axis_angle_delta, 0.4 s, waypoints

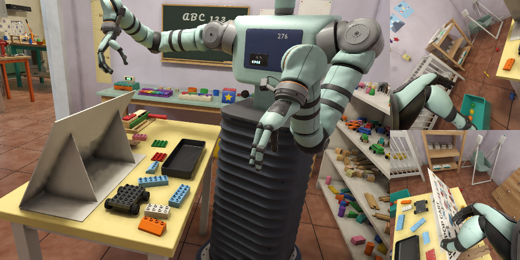R 392 -405 359, -25 54 -80, 82 -33 -47, 44, tips 13 13 105, 18 68 105, 4 71 105. L 470 172 244, 0 0 -100, -100 0 0, 81, tips 13 10 103, 18 -89 104, 3 -90 105. Base. Camera 938 341 457, -75 -57 -33, -61 79 5

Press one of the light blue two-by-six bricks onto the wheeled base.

right position: -0.6 11.3 -6.3; rotation: -0.30 -0.25 0.92 23.1; gripper: 5.0; thumb: -0.1 -0.5 0.0; index: 0.0 0.2 0.0; middle: 0.0 -0.1 0.0
left position: 0.0 0.0 0.0; rotation: -0.56 -0.82 0.07 0.1
base: 0.0 0.0 0.0
